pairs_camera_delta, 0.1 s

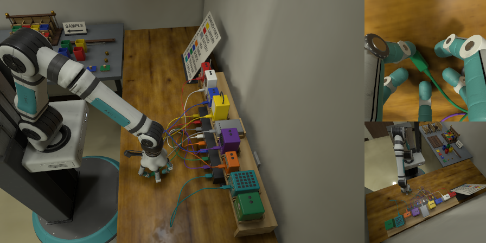R -106 199 979, -2 63 77, 84 -41 35, 48, tips 0 -32 147, 30 -10 146, 19 26 147, -19 26 146, -30 -10 146. Base. Camera 906, 1 -63 -78

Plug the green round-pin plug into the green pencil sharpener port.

position x=+0 y=+2 z=+3 rotation rx=+0.1 ry=+0.0 rz=+0.0 grip=-1 thumb thumb_x=+0 thumb_y=+0 thumb_z=+0 index index_x=+0 index_y=+0 index_z=+0 middle middle_x=+0 middle_y=+0 middle_z=+0 ring ring_x=+1 ring_y=+0 ring_z=+0 little little_x=+0 little_y=+0 little_z=+0 | base forward=+0 left=+0 turn_left=+0.0
